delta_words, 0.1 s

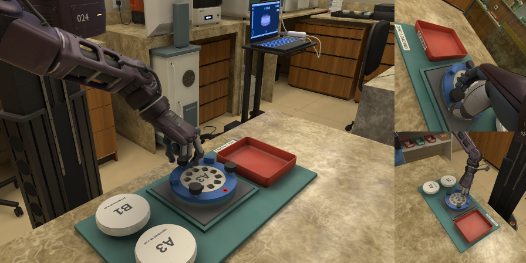R -33 361 579, -2 100 1, 97 2 -25, 32, tips 13 17 104, 20 62 105, 5 62 105, -8 34 55, -18 33 49. Base. Camera 427, 0 45 89, 100 0 0

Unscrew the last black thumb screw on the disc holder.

R right 2 away 1 tipnear 1 cw 26 close 1t500500500i501501500m500500500r500500500l500500500 B500500500
